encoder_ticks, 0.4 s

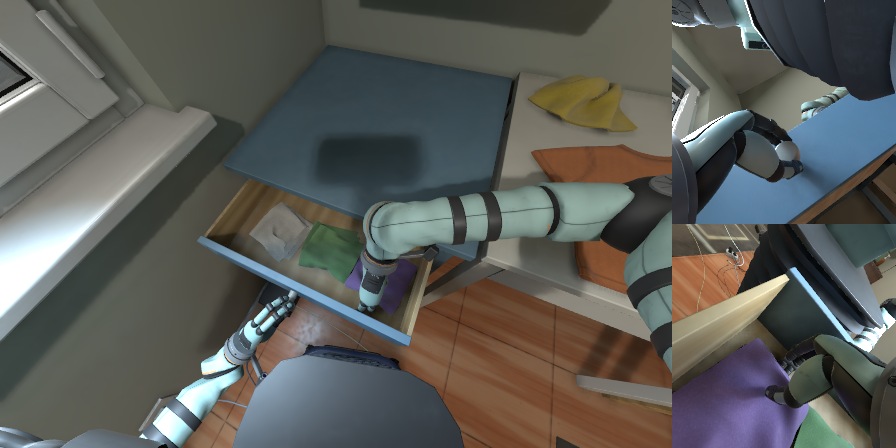R joints 93 39 -88 112 121 -78 -53, 358 -26 641, 15 -5 -99, -94 30 -16, 24, tips 13 21 104, 18 58 105, 4 58 105. L joints -21 24 -18 109 -30 71 1, 303 147 662, 76 -64 -14, -11 8 -99, 26, tips 14 -22 105, 19 -59 105, 3 -63 105. Torso joints 83. Base. Head 9 41. Camera 259 13 1148, 45 11 -89, 14 -99 -6
3103,2491,1046,3325,3425,1155,1444,24,13,21,104,18,58,105,4,58,105,1814,2327,1845,3293,1704,2856,2058,26,14,-22,105,19,-59,105,3,-63,105,83,0,0,2048,2147,2517

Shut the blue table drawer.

3108,2489,1044,3325,3423,1153,1451,39,12,12,104,18,68,105,4,68,105,1814,2328,1846,3293,1705,2857,2059,12,14,-43,98,17,-45,101,4,-56,103,83,0,0,2048,2146,2518
